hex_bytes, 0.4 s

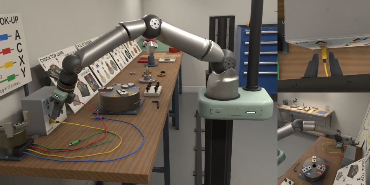R -352 409 1091, -43 90 7, 18 1 98, 22. Camera 484, -2 29 96, 100 5 0

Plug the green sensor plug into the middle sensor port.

68F75768196F8B35C8CC0
